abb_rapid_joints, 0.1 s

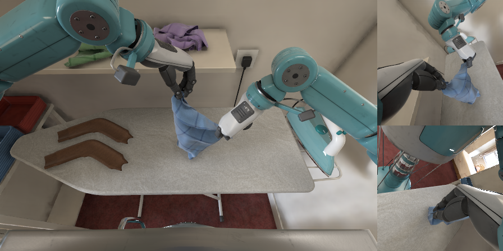R joints 54 40 -51 120 86 -86 -57, 362 -110 1059, 26 0 -97, -50 86 -13, 0, tips 14 39 125, 21 49 125, 5 49 127. L joints 82 32 -65 120 74 -79 28, 400 26 1178, 1 0 -100, -55 84 0, 0, tips 18 -51 124, 21 -65 125, 4 -53 125. Torso joints 410. Base. Head 0 54. Camera 110 0 1456, 58 0 -81, 0 -100 0
T_ROB_R: MoveAbsJ [53.8,40.0,-51.2,119.9,85.7,-86.0,-57.1], vmax, fine, tool0;
T_ROB_R: g_MoveTo 0.0;
T_ROB_R: Set_thumb [14.3,39.3,125.4];
T_ROB_R: Set_index [21.0,49.2,125.3];
T_ROB_R: Set_middle [5.3,48.9,126.7];
T_ROB_L: MoveAbsJ [82.4,32.0,-64.8,120.1,73.5,-78.6,27.8], vmax, fine, tool0;
T_ROB_L: g_MoveTo 0.0;
T_ROB_L: Set_thumb [18.0,-50.8,123.5];
T_ROB_L: Set_index [20.7,-64.7,124.8];
T_ROB_L: Set_middle [4.2,-53.4,124.7];
Set_torso [409.9];
Set_base [0.0,0.0,0.0];
Set_head [-0.1,54.4];

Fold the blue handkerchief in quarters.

T_ROB_R: MoveAbsJ [56.7,41.1,-48.9,118.7,94.0,-90.8,-57.8], vmax, fine, tool0;
T_ROB_R: Set_thumb [18.8,73.9,108.4];
T_ROB_R: Set_index [18.6,29.4,115.3];
T_ROB_R: Set_middle [4.9,35.5,119.1];
T_ROB_L: MoveAbsJ [79.7,35.0,-64.0,119.6,78.4,-75.6,16.5], vmax, fine, tool0;
T_ROB_L: Set_thumb [19.4,-78.0,108.6];
T_ROB_L: Set_index [20.0,-47.6,118.4];
T_ROB_L: Set_middle [5.2,-44.1,119.6];
